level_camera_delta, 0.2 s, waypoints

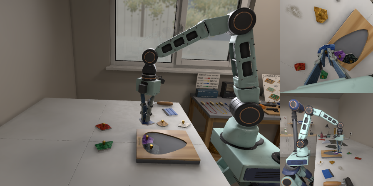R 44 357 736, -1 100 -1, 80 1 -61, 11. Base. Camera 450, 1 31 95, 100 -4 0

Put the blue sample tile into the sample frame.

R523502474500458499489 B500500500
